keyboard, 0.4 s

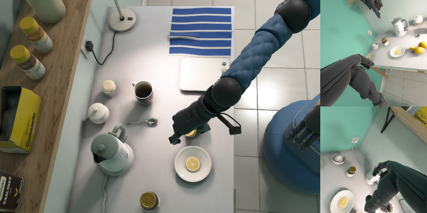R -18 895 290, 0 100 0, -97 -1 -25, 38, tips 17 9 115, 27 84 117, 6 44 75, -13 40 67. L 340 960 319, 0 100 0, 77 0 64, 96, tips 17 13 122, 29 -106 123, 6 -107 125, -18 -107 121. Camera 1287, -11 91 39, 99 12 0

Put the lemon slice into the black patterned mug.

R> f12 w1 L> f12
